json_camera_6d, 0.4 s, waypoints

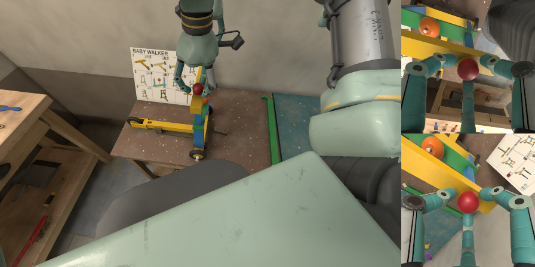R 23 -309 531, 0 51 86, 7 -86 51, 39, tips 0 -28 147, 24 14 146, -24 14 147. L -6 -130 424, 0 52 86, 62 67 -41, 40, tips 0 28 146, 24 -14 147, -24 -14 147. Base. Camera 742, 0 -51 -86
{"right": {"position": [0.023, -0.309, 0.531], "rotation": [-0.998, -0.055, 0.035, 0.065, -0.856, 0.513], "gripper": 0.039, "thumb": [0.000, -0.028, 0.147], "index": [0.024, 0.014, 0.146], "middle": [-0.024, 0.014, 0.147]}, "left": {"position": [-0.006, -0.130, 0.424], "rotation": [0.783, -0.533, 0.321, 0.622, 0.670, -0.405], "gripper": 0.040, "thumb": [0.000, 0.028, 0.146], "index": [0.024, -0.014, 0.147], "middle": [-0.024, -0.014, 0.147]}, "base": [0.000, 0.000, 0.000]}

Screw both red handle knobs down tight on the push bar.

{"right": {"position": [0.024, -0.308, 0.532], "rotation": [-0.998, -0.056, 0.035, 0.066, -0.856, 0.513], "gripper": 0.036, "thumb": [0.000, -0.024, 0.147], "index": [0.021, 0.012, 0.147], "middle": [-0.020, 0.012, 0.147]}, "left": {"position": [-0.007, -0.130, 0.424], "rotation": [0.783, -0.533, 0.320, 0.622, 0.670, -0.405], "gripper": 0.036, "thumb": [0.000, 0.024, 0.147], "index": [0.020, -0.012, 0.147], "middle": [-0.020, -0.012, 0.147]}, "base": [0.000, 0.000, 0.000]}
